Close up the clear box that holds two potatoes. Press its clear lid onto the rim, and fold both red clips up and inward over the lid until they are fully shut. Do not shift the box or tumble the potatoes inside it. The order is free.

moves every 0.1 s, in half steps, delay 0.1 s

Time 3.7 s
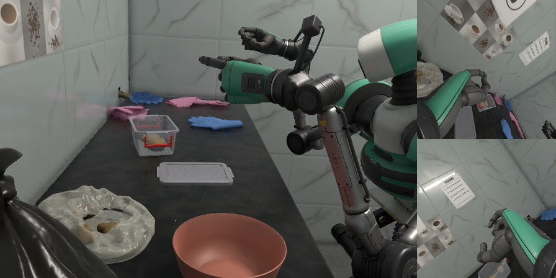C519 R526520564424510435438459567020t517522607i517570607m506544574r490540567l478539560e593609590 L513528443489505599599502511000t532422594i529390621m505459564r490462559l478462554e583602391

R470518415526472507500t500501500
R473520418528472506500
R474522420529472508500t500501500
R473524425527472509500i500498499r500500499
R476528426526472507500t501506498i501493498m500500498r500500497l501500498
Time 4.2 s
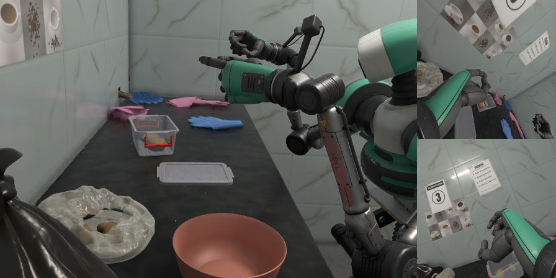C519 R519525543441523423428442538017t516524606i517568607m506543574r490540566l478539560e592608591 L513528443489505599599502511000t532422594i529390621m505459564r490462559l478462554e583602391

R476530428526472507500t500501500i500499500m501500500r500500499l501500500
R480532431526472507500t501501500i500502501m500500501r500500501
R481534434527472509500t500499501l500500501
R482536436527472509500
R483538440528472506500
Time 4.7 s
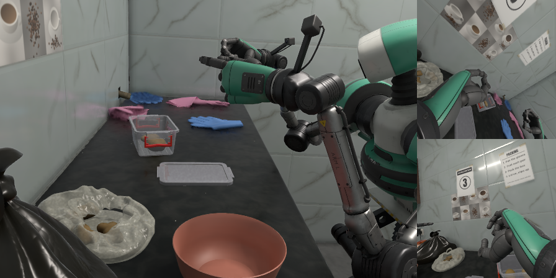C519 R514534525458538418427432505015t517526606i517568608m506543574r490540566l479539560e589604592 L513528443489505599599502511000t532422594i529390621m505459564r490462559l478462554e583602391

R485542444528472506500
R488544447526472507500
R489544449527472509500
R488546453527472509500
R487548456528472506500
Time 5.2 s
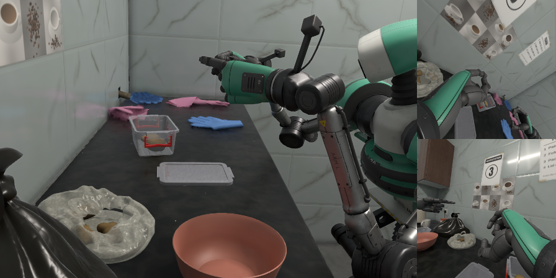C519 R511547510477557422435431468015t517526606i517568608m506543575r490540566l479539560e583601589 L513528443489505599599502511000t532422594i529390621m505459564r490462559l478462554e583602391

R487550460528472506500
R488550464529472508500
R490550469527472509500
R489552472526474507500
R487552477526474507500
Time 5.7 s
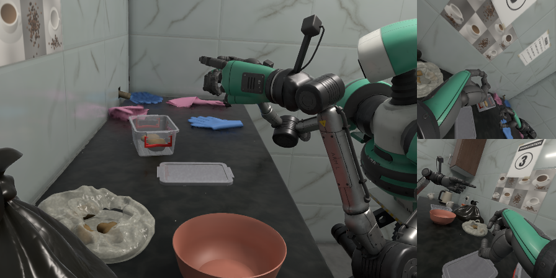C519 R509560503489572432449437441015t517526606i517568608m506543575r490540566l479539560e575599584 L513528443489505599599502511000t532422594i529390621m505459564r490462559l478462554e583602391

R486554480529472508500
R486552486529472508500
R487554488528472506500
R484552493526474507500
R483554494527474509500
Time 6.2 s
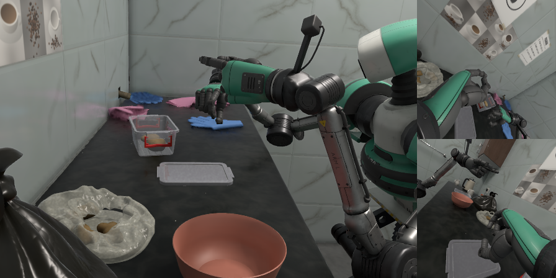C519 R505575500499587451472453416015t517526606i517568608m506543575r490540566l479539560e568596577 L513528443489505599599502511000t532422594i529390621m505459564r490462559l478462554e583602391

R480552499529472508500
R477552502529472508500
R475548507529474508500
R476548509528474506500
R476544511526474507500
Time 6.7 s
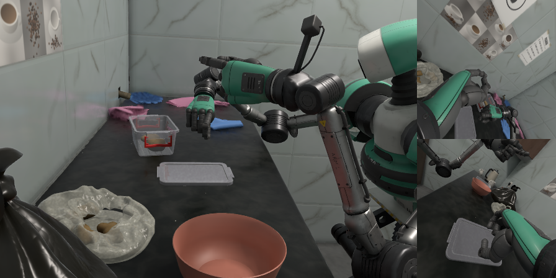C519 R500587502502596472494472404015t517526606i517568608m506543575r490540566l479539560e561591570 L513528443489505599599502511000t532422594i529390621m505459564r490462559l478462554e583602391

R475540514524476506500 L502498499
R479530512519480505500
R485522510515486505500
R490514506510492505500
R493508505505496502500
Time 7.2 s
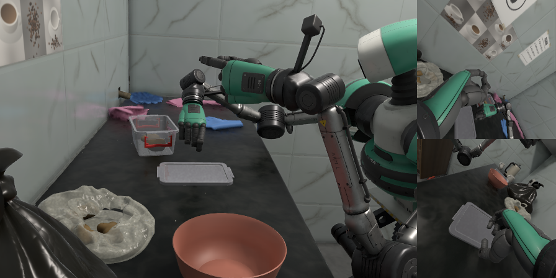C519 R495595505501599487510487401015t517526606i517568608m506543575r490540566l479539560e557586565 L513528443489505599599502511000t532422594i529390621m505459564r490462559l478462554e583602391

hold
hold
hold
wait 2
R499504503
R498512505500498500500
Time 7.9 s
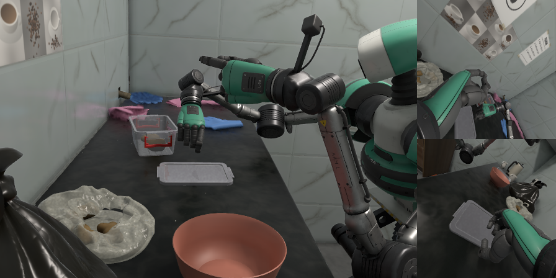C519 R495596505501599488511488401015t517526606i517568608m506543575r490540566l479539560e557586565 L513528443489505599599502511000t532422594i529390621m505459564r490462559l478462554e583602391

R495526510
R494536513500498500500
R494536513500498500500
R497530508
R499524503
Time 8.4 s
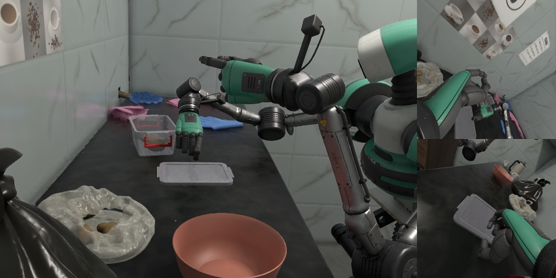C519 R494603508502599488513487402015t517526606i517568608m506543575r490540566l479539560e558588565 L513528443489505599599502511000t532422594i529390621m505459564r490462559l478462554e583602391

R502522499
R502516499
R500510500
R500504500
hold
Ri499500501
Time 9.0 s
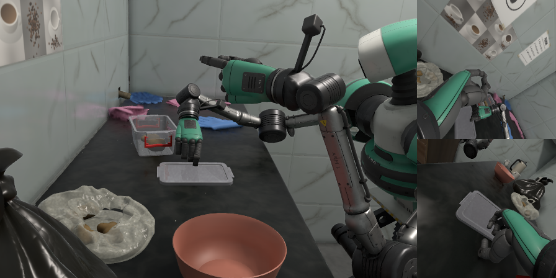C519 R494607507501599487513487402014t517526606i517567607m506543575r490540566l479539560e558590566 L514528443489505599599502511000t532422594i529390621m505459564r490462559l478462554e583602391

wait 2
R500502500t500505500i500496501
hold
Ri500496501
R501502502i501495500
Rt500501500
Rt500502500i500495500
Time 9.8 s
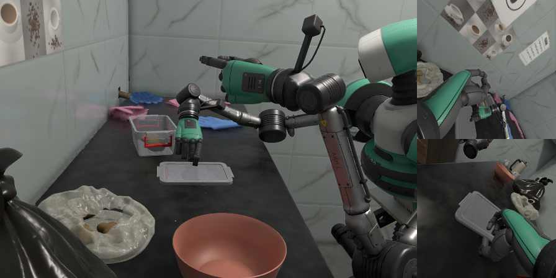C519 R494606507501599487513487402007t517531607i518562607m506543574r490540566l479539560e558590566 L513528443489505599599502511000t532422594i529390621m505459564r490462559l478462554e583602391

Rt500497500i500496501
Ri500496501
Ri500495501
Ri500495500
Ri500495500
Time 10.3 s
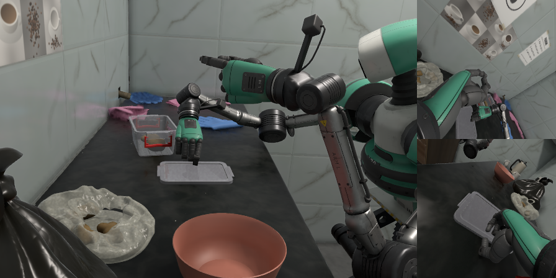C519 R494606507501599487513487402007t517528607i518557608m506543574r490540566l479539560e558590566 L514528443489505599599502511000t532422594i529390621m505459564r490462559l478462554e583602391

R499502503i501495500
R499494503i500500501
R499486503500502500500t500504498i500499499m500500499r500500499
R497468503500504500500t501506498i501497498m500500497r500500497l500500498
R496448506502508499500i501496497l501500497
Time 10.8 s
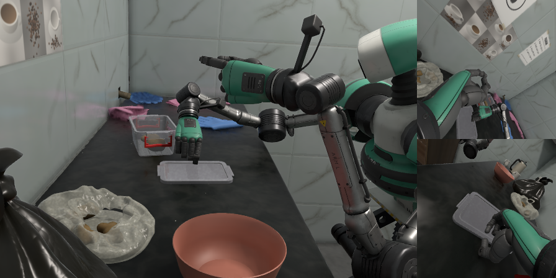C519 R493605508502599488512488401006t517529606i519556608m506543574r490540566l479539560e558589566 L513528443489505599599502511000t532422594i529390621m505459564r490462559l478462554e583602391

R493428509502512499500i501493496m500500497r500500497
R492418512502514499500t500504498i501491495m500500497r500500497l501501497
R487410516502518499500m500500497r500500497
R486408518502520499500
R483418522502524499500m500500497r500500497l500500498e491450505
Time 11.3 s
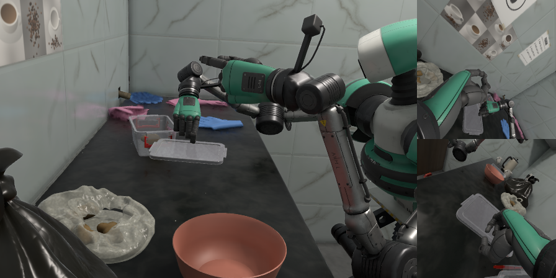C519 R491584511501599489498489401004t519531608i518557609m506543569r490540561l479540555e555579565 L513528443489505599599502511000t532422594i529390621m505459564r490462559l478462554e583602391

R481432522502528499500
R477450528504532499500m500500497r500501497l500500498
R475464531503536497500
R474476533503538497500t499504496m500500497r500501498l500501498
R472484534504538499500
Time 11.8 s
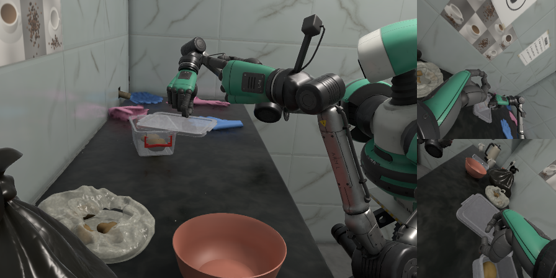C519 R486572517501600491474492404004t519531608i518557609m506543565r490541558l479540553e555571567 L513528443489505599599502511000t532422594i529390621m505459564r490462559l478462554e583602391

R471486535504538499500
R472488534506540498500i502491494m500501499r500501499l500501499
R472492534506540498500
R472496534504540499500
R471500537504540499500t498503497m500501500r499502499
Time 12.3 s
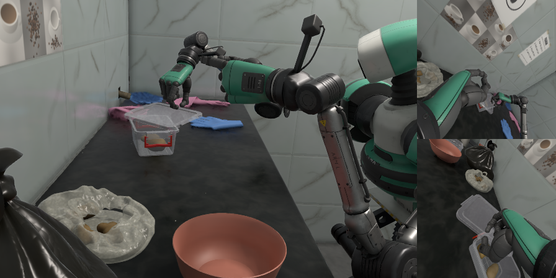C519 R478570526501600495443497418004t518532607i518557610m506544563r490542556l478542551e555568570 L513528443489505599599502511000t532422594i529390621m505459564r490462559l478462554e583602391

R471502535504540499500
R471502535506538498500
R472502534504538499500
R472502534504538500500
R472504534504538499500
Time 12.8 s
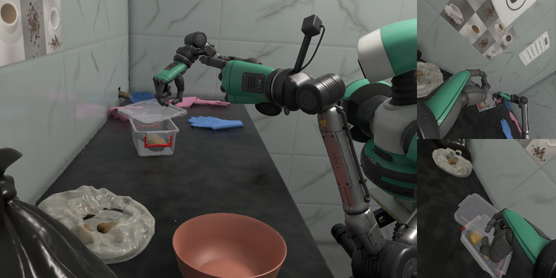C519 R471570535502600498419500442005t517531607i518557609m506545563r490543556l478542551e556567571 L513528443489505599599502511000t532422594i529390621m505459564r490462559l478462554e583602391

R474504532504536499500
R478502528504532499500
R483502522504526500500
R487500516504518499500
R492500507502510499500
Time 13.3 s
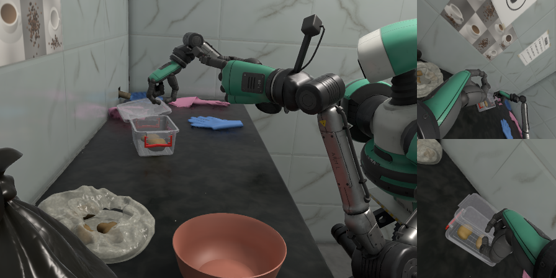C519 R465571542503600500406503466005t517531607i518557609m506545563r490543556l478542551e555565570 L513528443489505599599502511000t532422594i529390621m505459564r490462559l478462554e583602391

R497498503
R500500500501502502500
hold
hold
hold
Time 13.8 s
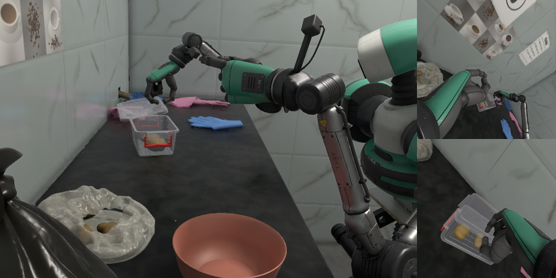C519 R465571543503600501405503470005t517531607i518557609m506545563r490543556l478542551e555565570 L513528443489505599599502511000t532422594i529390621m505459564r490462559l478462554e583602391

R503502501
R508506503
R517514504e511512524
R523520504500498500500
R527526504
R526528505
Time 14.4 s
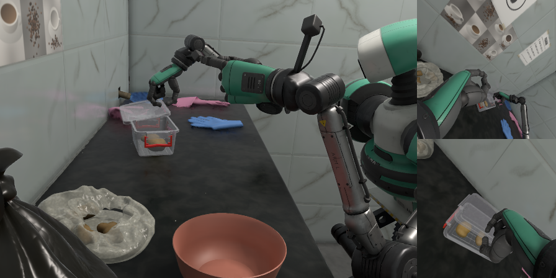C519 R468575544503600501405503469005t517531607i518557609m506545563r490543556l478542551e558568575 L513528443489505599599502511000t532422594i529390621m505459564r490462559l478462554e583602391

R521524505
R514520503499500503500
R510516503
R510514503499500503500
R510510503
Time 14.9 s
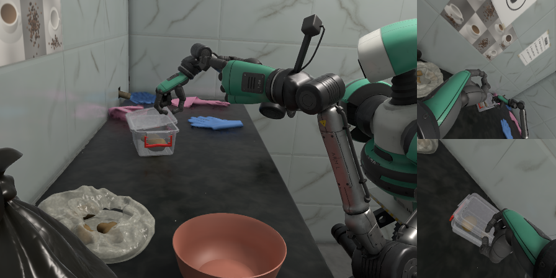C519 R472580545502600501405502469005t517531607i518557609m506545563r490543556l478542551e562573580 L513528443489505599599502511000t532422594i529390621m505459564r490462559l478462554e583602391

R510508503499500503500
R510508503499498503500
R510512505498498505500
R508516503497500508500
R506516504497500508500
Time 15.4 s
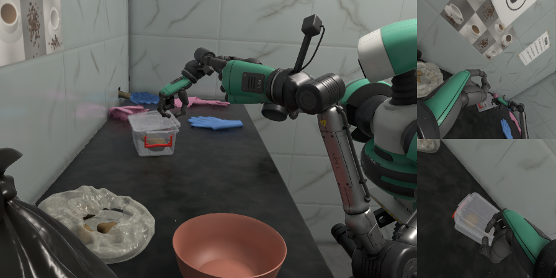C519 R474583546499600500405498468005t517531607i518557609m506545563r490543556l478542551e565577584 L513528443489505599599502511000t532422594i529390621m505459564r490462559l478462554e583602391

R503512503498500505500
R503508501500500504500
hold
R502500499
hold
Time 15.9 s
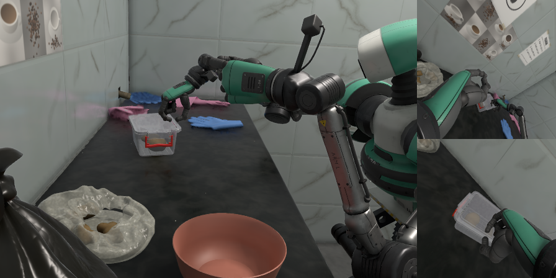C519 R474586546494600499405494469005t517531608i519557609m506545563r490543556l478542551e567578586 L513528443489505599599502511000t532422594i529390621m505459564r490462559l478462554e583602391

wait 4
R503498501
hold
hold
hold
R500498500t499502498i501495497 L501502504498500501500
Rt500501500i500499500 L501504508496500501500
Rt500499500i500501500 L500512517493498503500
Rt500498500i500502500 L501522530487496505500
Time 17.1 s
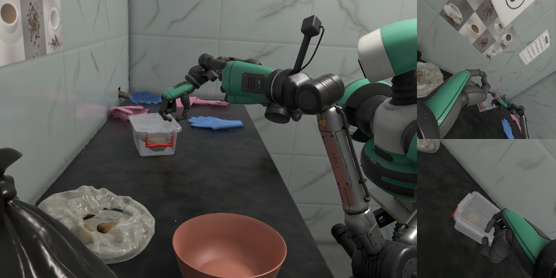C519 R474586546494600499405494469005t517531608i518557609m506545563r490543556l478542551e567578586 L513529445488509599599504512000t532422594i529390621m505459564r490462559l478462554e583602391

Rt500497500i500503500 L498536546477496507500
R502498499t500493500i499509499m500499504r500498504l500499503 L498544556471494509500
R500494500t500496499m500500506r500499504 L497550563466494511500
R500490500t500500499m500500506r500498507l501498506 L498554567464492512500
R500486500m500500506r500500504l501499503 L497554565464492512500
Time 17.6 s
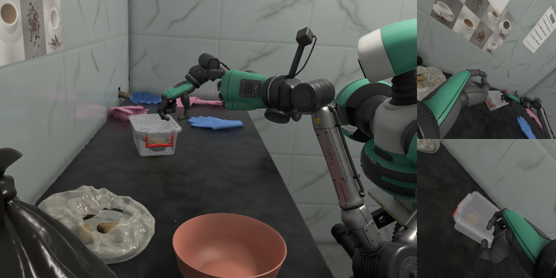C519 R474585546494600499405494469015t517526607i518566608m506545568r490542560l478540554e567578586 L512541458482531593598514515000t532422594i529390621m505459564r490462559l478462554e583602391

R497484499m500499505r500500504l500500503 L497552563464492512500
R491486499m500499504r500500502l500500502 L495550560464492512500
R484488498i500499500r500500502 L495548560462492512500
R477492496r500500502 L494548556462494512500
R472496494m500500501l501500501 L496544555464494512500
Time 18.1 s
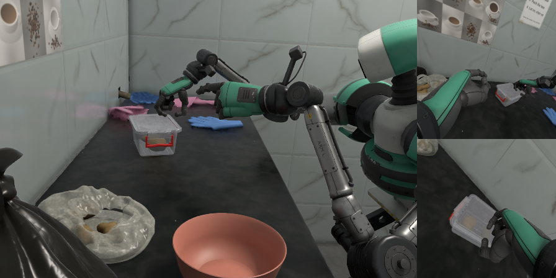C519 R471582545495600498405494469012t517528607i518566608m506544574r490541564l478540558e564576583 L510555473471556578595529514000t532422594i529390621m505459564r490462559l478462554e580600393

R467498493r500499501 L494544552464492512500
R465498492499500503500r500499501 L494540552464492512500
R465498492l500499501 L493538550464492512500
R467502493 L495536547464492512500
R474506495 L494534545462492512500
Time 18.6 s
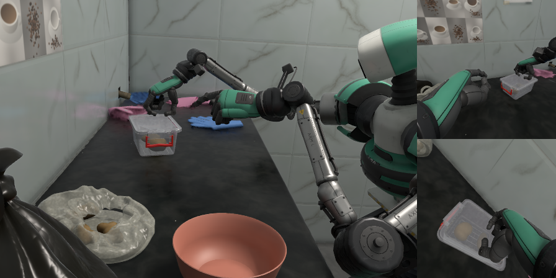C519 R462582544494600498405494469012t517528607i518566608m506544574r490540566l478539559e559574576 L508567485459575552590543508000t532422594i529390621m505459564r490462559l478462554e574597400

R481508495501502502500 L494530545462492512500
R486512497 L496526545464492512500
R490514497 L496524545464492512500
R493514498 L495522543464492512500e473466540
R495514498 L495520543464494512500
